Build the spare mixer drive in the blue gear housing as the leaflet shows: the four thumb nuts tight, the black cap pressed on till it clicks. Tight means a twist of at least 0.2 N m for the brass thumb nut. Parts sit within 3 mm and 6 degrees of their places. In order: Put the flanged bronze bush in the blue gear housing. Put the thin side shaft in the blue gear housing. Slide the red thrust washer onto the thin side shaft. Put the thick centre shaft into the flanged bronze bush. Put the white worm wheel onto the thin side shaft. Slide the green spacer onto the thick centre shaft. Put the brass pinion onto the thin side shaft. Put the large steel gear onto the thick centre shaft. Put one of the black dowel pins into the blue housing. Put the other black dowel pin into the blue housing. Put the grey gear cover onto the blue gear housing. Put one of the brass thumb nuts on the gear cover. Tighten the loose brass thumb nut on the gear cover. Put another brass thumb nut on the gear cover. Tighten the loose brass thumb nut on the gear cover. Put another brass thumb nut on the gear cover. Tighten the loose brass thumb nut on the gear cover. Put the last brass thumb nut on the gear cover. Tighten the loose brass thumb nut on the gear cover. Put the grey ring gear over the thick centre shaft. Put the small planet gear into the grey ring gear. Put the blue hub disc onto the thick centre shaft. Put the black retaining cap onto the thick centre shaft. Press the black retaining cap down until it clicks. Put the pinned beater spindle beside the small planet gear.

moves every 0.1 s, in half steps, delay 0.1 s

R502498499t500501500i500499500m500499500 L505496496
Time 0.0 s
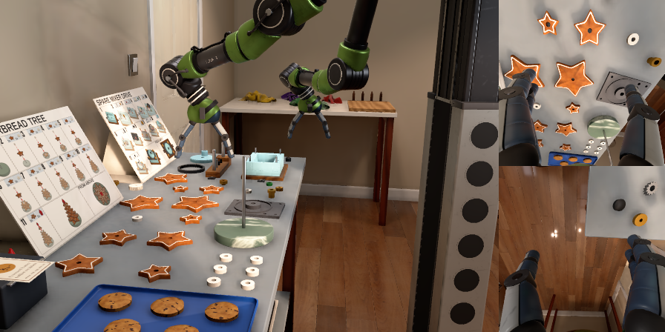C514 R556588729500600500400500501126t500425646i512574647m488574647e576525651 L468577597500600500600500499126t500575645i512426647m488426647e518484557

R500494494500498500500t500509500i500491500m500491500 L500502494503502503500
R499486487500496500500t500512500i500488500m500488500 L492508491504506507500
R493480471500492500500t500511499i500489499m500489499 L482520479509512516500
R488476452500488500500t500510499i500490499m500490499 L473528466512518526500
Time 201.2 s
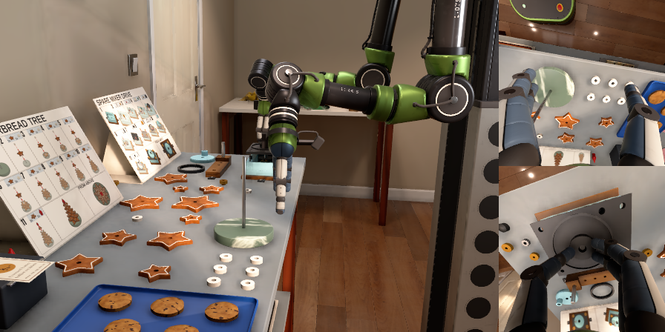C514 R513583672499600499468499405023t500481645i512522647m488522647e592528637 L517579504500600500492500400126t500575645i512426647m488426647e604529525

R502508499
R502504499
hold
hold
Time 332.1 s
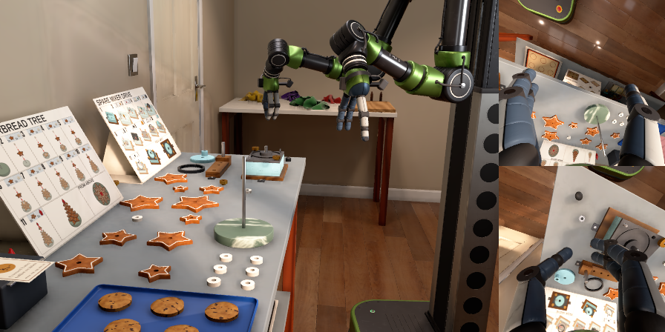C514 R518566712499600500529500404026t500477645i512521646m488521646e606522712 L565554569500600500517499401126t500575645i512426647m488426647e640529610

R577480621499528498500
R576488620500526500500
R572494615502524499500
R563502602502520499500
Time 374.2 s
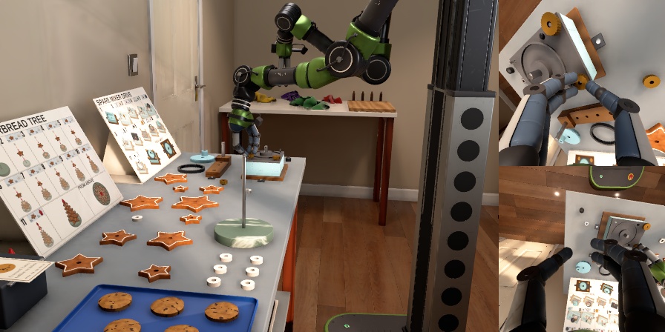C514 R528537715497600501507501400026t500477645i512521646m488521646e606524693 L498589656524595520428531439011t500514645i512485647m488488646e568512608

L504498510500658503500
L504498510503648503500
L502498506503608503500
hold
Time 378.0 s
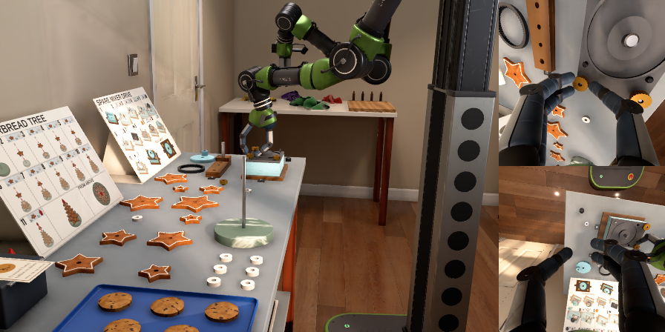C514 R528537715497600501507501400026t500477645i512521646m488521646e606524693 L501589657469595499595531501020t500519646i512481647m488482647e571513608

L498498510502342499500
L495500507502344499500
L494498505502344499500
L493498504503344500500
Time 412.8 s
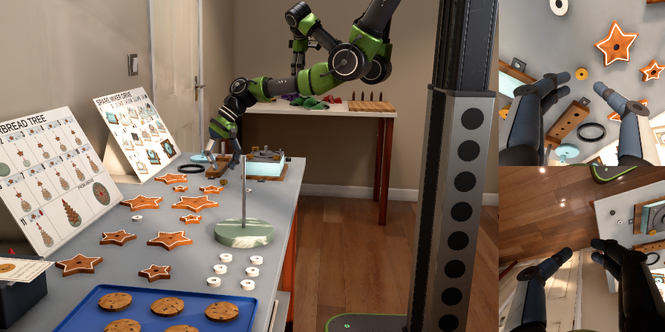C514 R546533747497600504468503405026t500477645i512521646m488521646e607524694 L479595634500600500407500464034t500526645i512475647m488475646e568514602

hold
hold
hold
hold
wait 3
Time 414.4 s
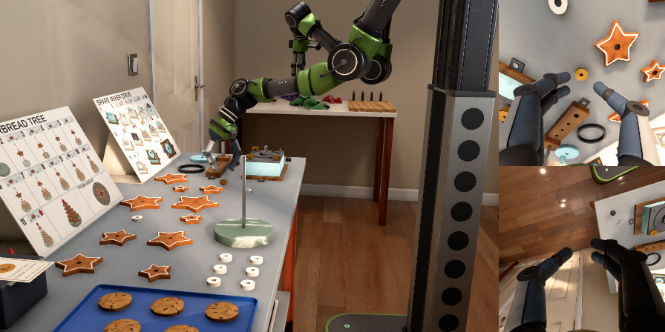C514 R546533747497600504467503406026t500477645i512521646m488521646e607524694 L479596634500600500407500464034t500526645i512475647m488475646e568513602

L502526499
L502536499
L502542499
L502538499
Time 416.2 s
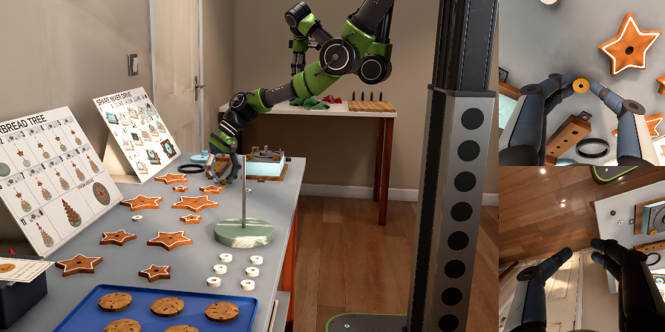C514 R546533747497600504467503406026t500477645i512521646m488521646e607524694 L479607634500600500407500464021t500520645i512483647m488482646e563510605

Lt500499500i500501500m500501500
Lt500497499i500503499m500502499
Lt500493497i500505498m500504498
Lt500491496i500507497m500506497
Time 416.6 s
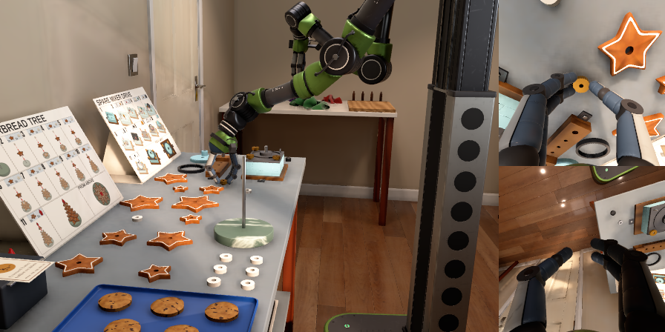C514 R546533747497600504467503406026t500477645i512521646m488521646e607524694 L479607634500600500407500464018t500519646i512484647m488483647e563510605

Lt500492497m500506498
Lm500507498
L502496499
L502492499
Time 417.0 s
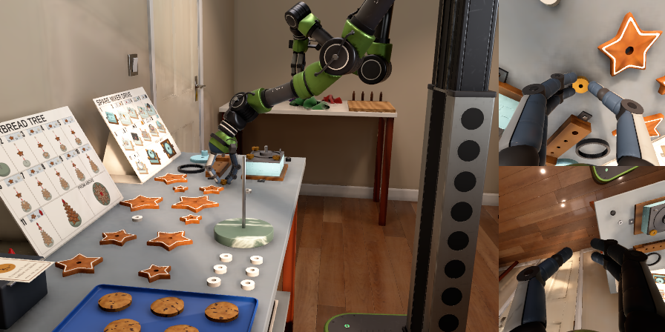C514 R546533747497600504467503406026t500477645i512521646m488521646e607524694 L479607634500600500407500464016t500517645i512485647m488484646e563510605

L502488499
L502484499
L502478499
L502472499
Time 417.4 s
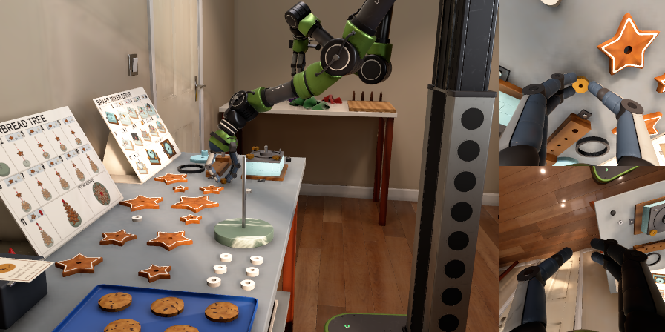C514 R546533747497600504467503406026t500477645i512521646m488521646e607524694 L479605634500600500407500464016t500517645i512485646m488484646e564511605

L502466499
L503466497
L503466497
L502470499
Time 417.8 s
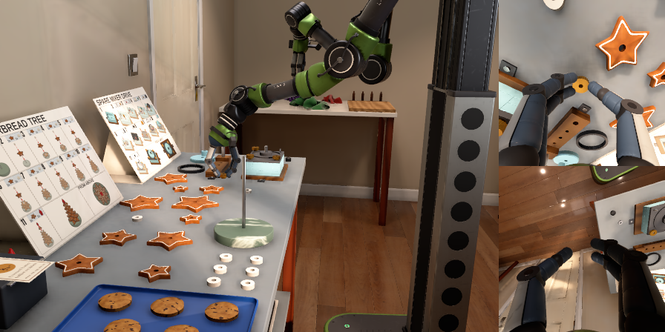C514 R546533747497600504467503406026t500477645i512521646m488521646e607524694 L479601634500600500407500464016t500517645i512485646m488484646e566512603

L502478499
L502486499
hold
hold
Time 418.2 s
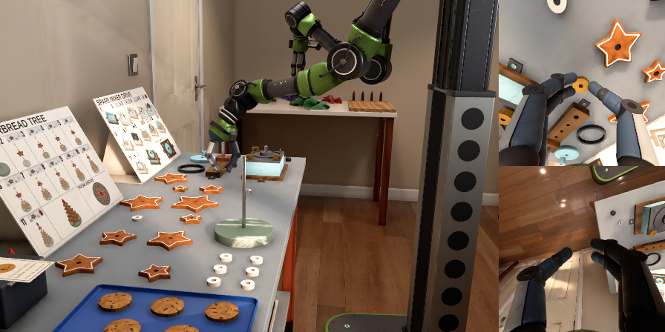C514 R546533747497600504467503406026t500477645i512521646m488521646e607524694 L479597634500600500407500464016t500517645i512485646m488484646e568513602

hold
L504486499
L507474502
L514454509
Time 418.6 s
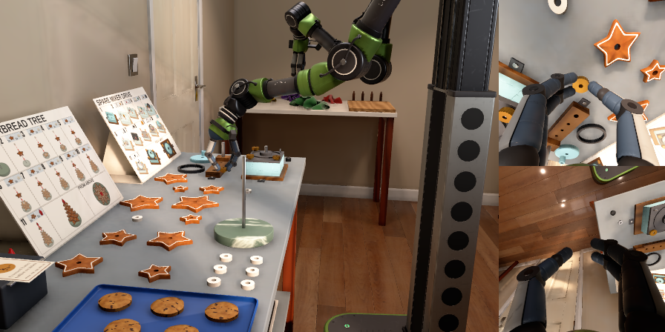C514 R546533747497600504467503406026t500477645i512521646m488521646e607524694 L479596634500600500407500464016t500517645i512485646m488484646e568513602

L523440520
L541428538
L559426555
L574430573
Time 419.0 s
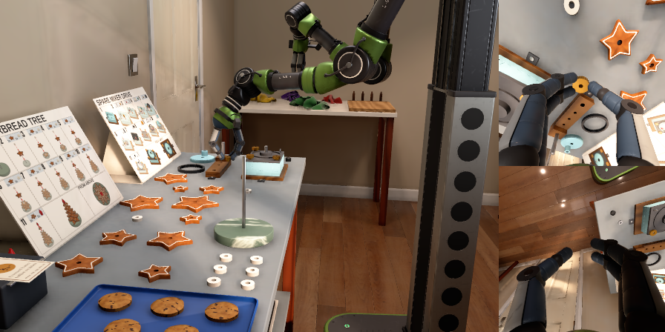C514 R546533747497600504467503406026t500477645i512521646m488521646e607524694 L483586639500600500407500464016t500517645i512485646m488484646e572515602

L587440584
L593452591500502497500
L597462596
L600474599500500497500
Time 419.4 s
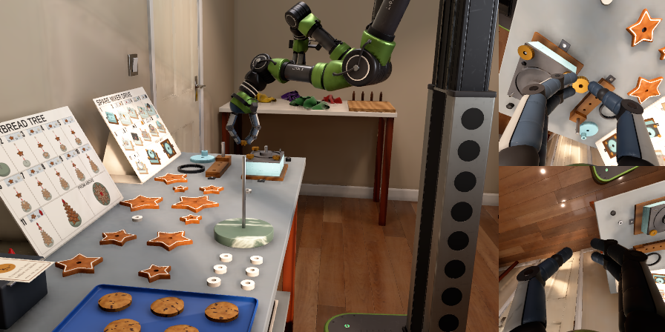C514 R546533747497600504467503406026t500477645i512521646m488521646e607524694 L496577652500600500407500464016t500517645i512485646m488484646e579517603

L601482600
L601494600
L600504599
L595518590
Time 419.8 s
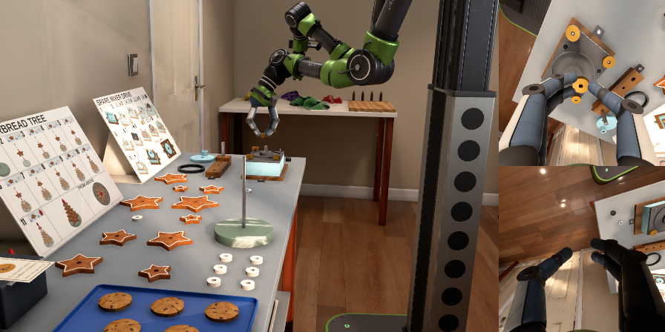C514 R546533747497600504467503406026t500477645i512521646m488521646e607524694 L512575669500600500407500464016t500517645i512485646m488484646e583517608

L583532579
L562544555500500497500
L540548537
L521544518
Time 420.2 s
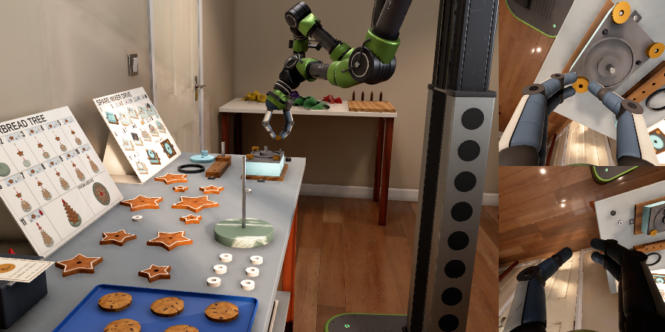C514 R546533747497600504467503406026t500477645i512521646m488521646e607524694 L524580681501600500407501464016t500517645i512485646m488484646e586516614

L511534506
L504522499503500500500
L503512497
hold
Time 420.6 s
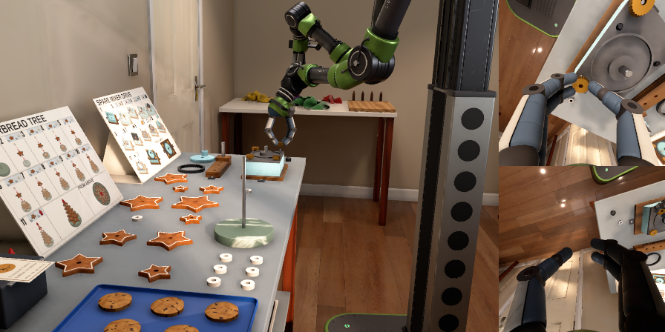C514 R546533747497600504467503406026t500477645i512521646m488521646e607524694 L526586683502600500407502464016t500517645i512485646m488484646e586515616

L502502499
hold
hold
hold
hold
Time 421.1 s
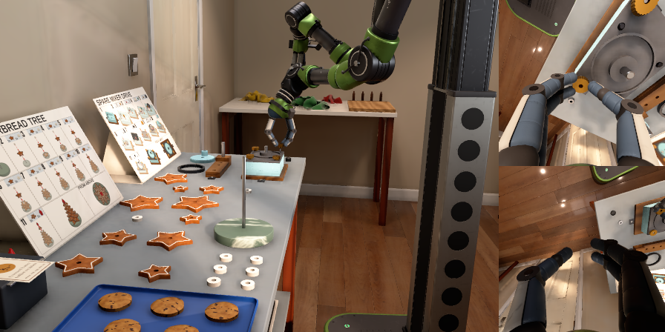C514 R546533747497600504467503406026t500477645i512521646m488521646e607524694 L526587683502600501407502464016t500517645i512485646m488484646e586515616

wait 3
L502500496
L502502496503500500500
L502506496
L500506497
L500506497
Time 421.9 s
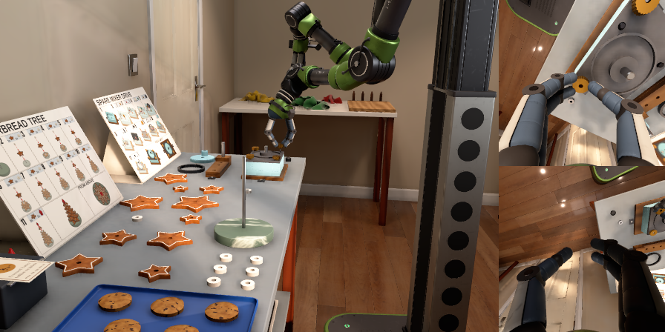C514 R546533747497600504467503406026t500477645i512521646m488521646e607524694 L526587683502600502407502464016t500517645i512485646m488484646e586515616

L502504499
L502504499
hold
hold
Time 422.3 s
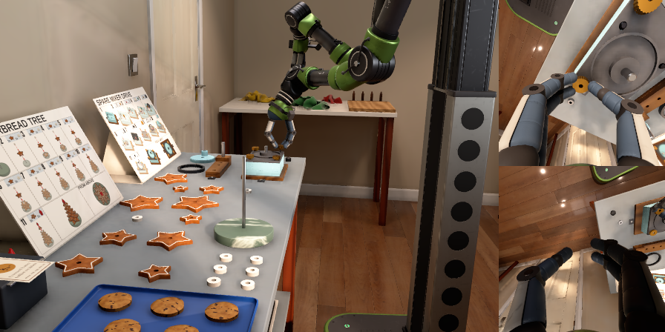C514 R546533747497600504467503406026t500477645i512521646m488521646e607524694 L526588683502600502407502464016t500517645i512485646m488484646e586515616

hold
L503502497
L503504497
L503506497
L502504499
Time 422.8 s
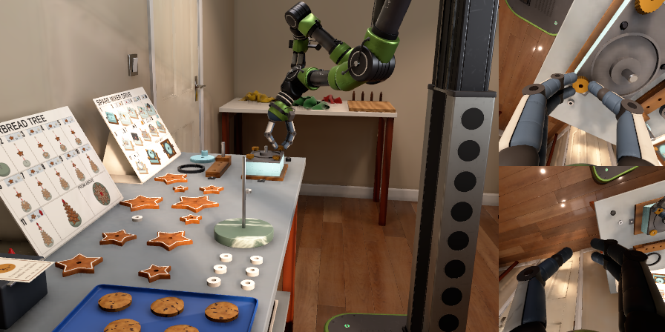C514 R546533747497600504467503406026t500477645i512521646m488521646e607524694 L526589683502600502407502464016t500517645i512485646m488484646e586515616

L502502499
hold
hold
hold
L500498497500516500500
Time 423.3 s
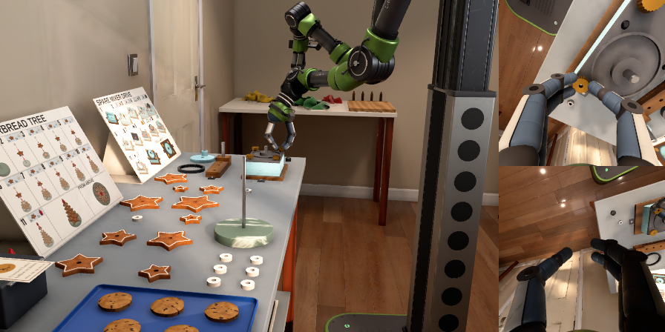C514 R546533747497600504467503406026t500477645i512521646m488521646e607524694 L526590683502600502407502464016t500518645i512485646m488484646e586515616

L502498499500534500500
L502498499500564500500
L502500499501588502500
L502498499503606500500
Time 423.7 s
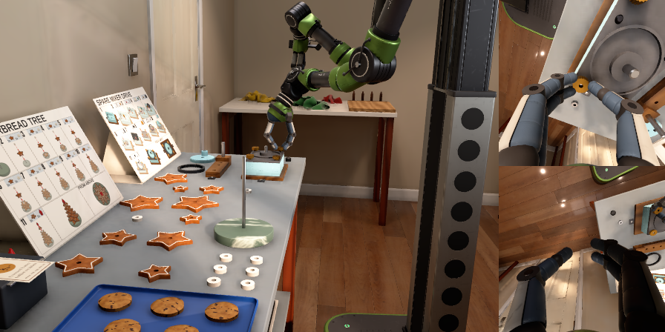C514 R546533747497600504467503406026t500477645i512521646m488521646e607524694 L526590683502600501402503479016t500518645i512485646m488484646e587516614

L502498499501612502500
L502498499501616502500
L500498500501610502500
L500498500503580503500
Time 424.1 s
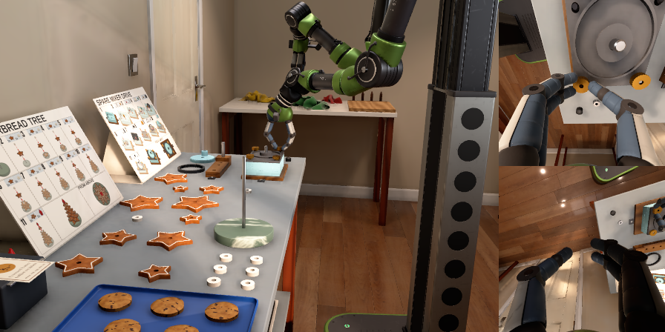C514 R546533747497600504467503406026t500477645i512521646m488521646e607524694 L526590683503600500405503531016t500518645i512485646m488485646e589519607

hold
hold
hold
L502498499502502499500
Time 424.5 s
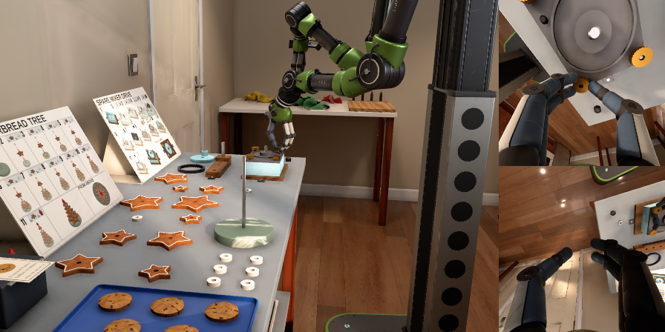C514 R546533747497600504467503406026t500477645i512521646m488521646e607524694 L526590683502600499426502567016t500518645i512485646m488484646e590520604

hold
Lt500494498i500507497m500507497
hold
L502498499501500502500t500497499i500504499m500504499
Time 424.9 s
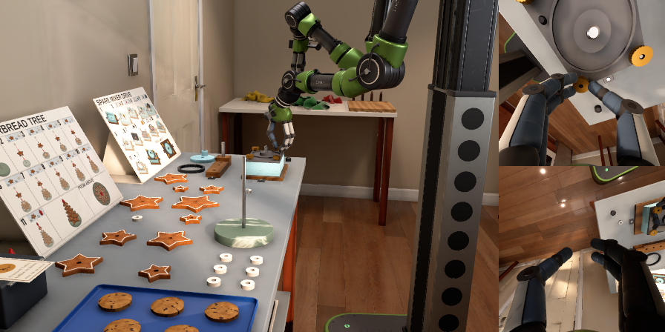C514 R546533747497600504467503406026t500477645i512521646m488521646e607524694 L526590683503600500427502568016t500518645i512485646m488484646e589520604

L502498499501500504500t500499500i500500501m500500501
L500496500498486504500t500501500i500498500m500498500
L500498500496460498500t500502500i500498500m500498500
L499498498492438491500
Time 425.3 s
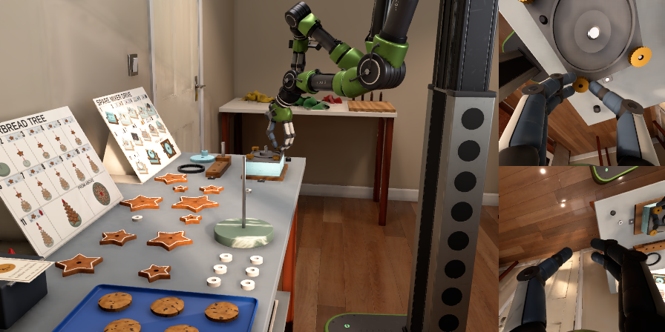C514 R546533747497600504467503406026t500477645i512521646m488521646e607524694 L526590683501600500424501565019t500519645i512483647m488482647e590520604

L499496498492424485500
L496496498492422485500
L496496498494422484500t500499500
L496496495495422483500
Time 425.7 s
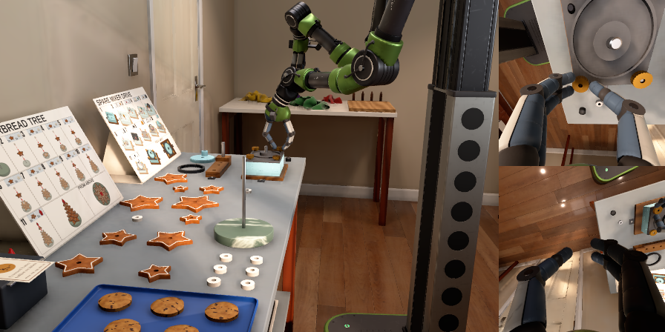C514 R546533747497600504467503406026t500477645i512521646m488521646e607524694 L525589683510600498405510530022t500520645i512482647m488481647e587518609

L496494495498422483500
L496496493500422482500i500501499
L498496491501422483500
L499496490503408482500
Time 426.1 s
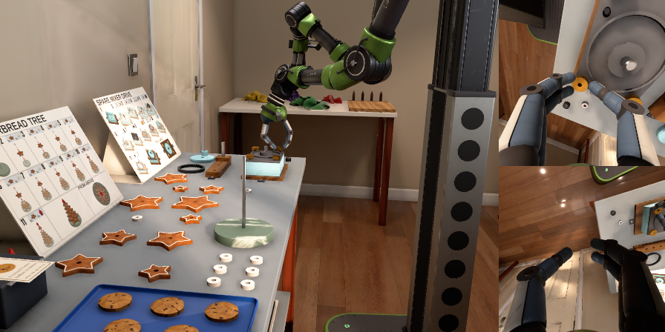C514 R546533747497600504467503406026t500477645i512521646m488521646e607524694 L525589683520598504403520487021t500519645i512482646m488481647e582515614

L502496487507384483500
L505496488507364486500t500501500i500498500m500499499
L509498489505352493500m500499500
L511498491502346496500i500498501m500499500
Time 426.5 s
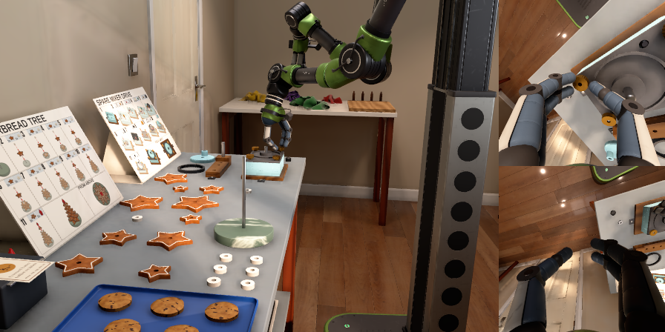C514 R546533747497600504467503406026t500477645i512521646m488521646e607524694 L525589682521596521432530433021t500519645i512482646m488481646e579513616

L512498492500344500500t500501500
L513498494499344498500
L513498497499344498500i500499500
L513498499499344498500
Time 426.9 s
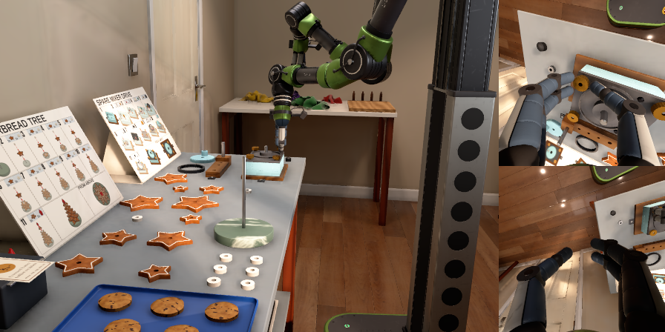C514 R546533747497600504467503406026t500477645i512521646m488521646e607524694 L527589682497595531508531405023t500521645i512480647m488480647e580514615

L513500502499344498500
L511500504499356498500
L510498502499378498500
L507498502499400498500
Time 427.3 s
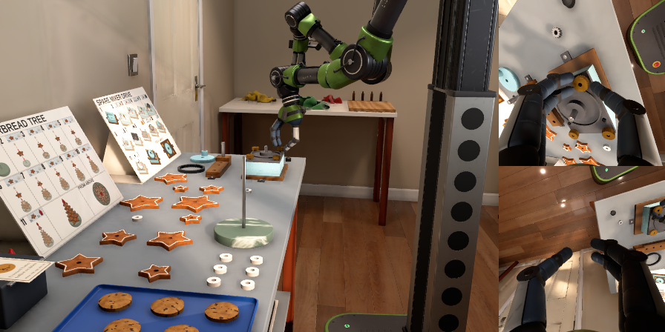C514 R546533747497600504467503406026t500477645i512521646m488521646e607524694 L528589683476595518576531442024t500521645i512480647m488480647e580514615

L505498503499414498500
L504498505500420500500
L503498503500422500500
L503498503502422499500
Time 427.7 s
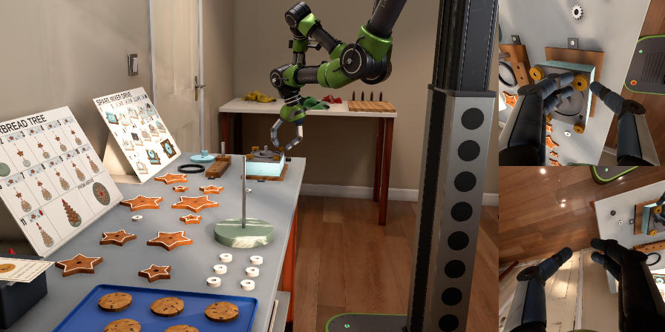C514 R546533747497600504467503406026t500477645i512521646m488521646e607524694 L528589683471595505593530480024t500521645i512480647m488480647e580513616

L503498503502422499500
L501500504501422502500
L501500504501422502500
L500498506501422502500
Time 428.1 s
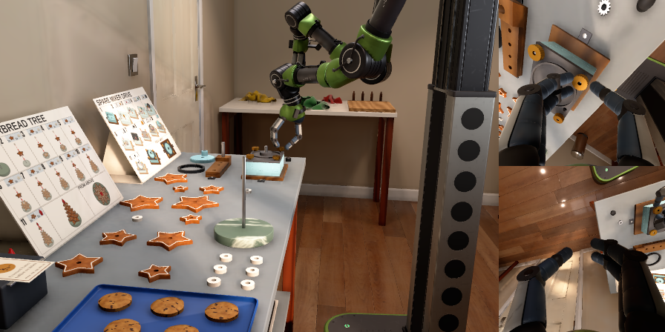C514 R546533747497600504467503406026t500477645i512521646m488521646e607524694 L528589684471595491591530527024t500521645i512480647m488480647e580513617

L498498504502422499500
L498498504502422499500
L497498503500422500500
L497498503500422500500
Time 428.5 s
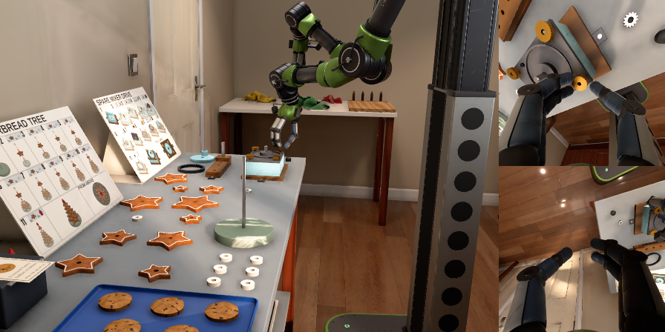C514 R546533747497600504467503406026t500477645i512521646m488521646e607524694 L527589684478595480571530564024t500521645i512480647m488480647e579513617

L497498503501422502500
L497498503501422502500
L496498501501422502500
L496498501501430502500
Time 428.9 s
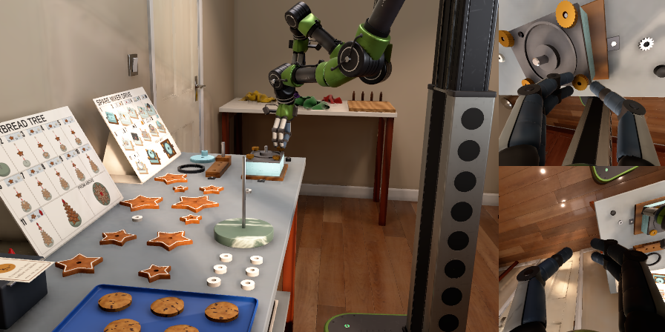C514 R546533747497600504467503406026t500477645i512521646m488521646e607524694 L527589685489595472537530588024t500521645i512480647m488480647e579512618

L497498500501440502500
L499498498500452500500
L499498498500458500500
L499498498500460500500
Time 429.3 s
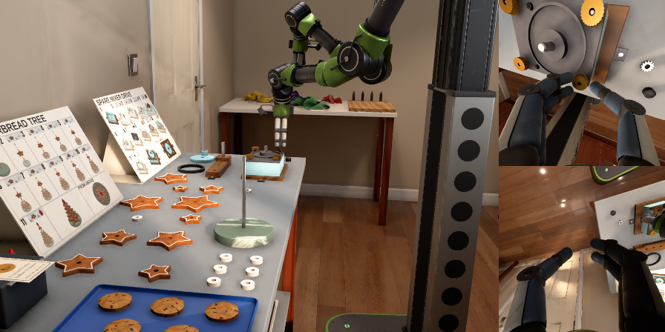C514 R546533747497600504467503406026t500477645i512521646m488521646e607524694 L526589685498595470506530595024t500521645i512480647m488480647e578512618

L497500497501462502500
L497500497501462502500
L499500496501462502500
L500498497500468500500
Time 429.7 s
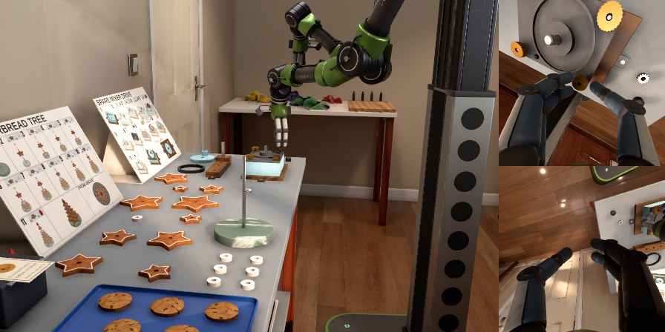C514 R546533747497600504467503406026t500477645i512521646m488521646e607524694 L526589685505595470485530594024t500521645i512480647m488480647e578512618

L500498497500480500500
L502498499500490500500
hold
hold
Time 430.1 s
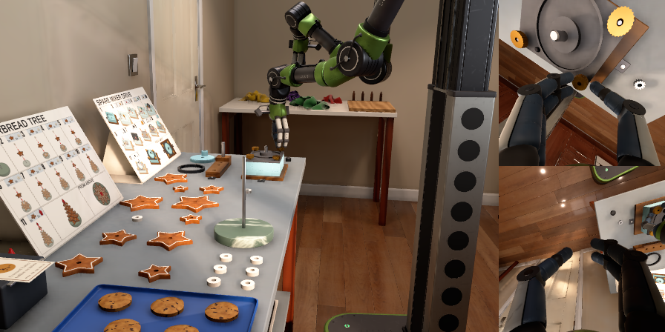C514 R546533747497600504467503406026t500477645i512521646m488521646e607524694 L526589685508595471474530592024t500521645i512480647m488480647e578512618

hold
L500498497500476500500
L497498497500456500500
L497498497500456500500
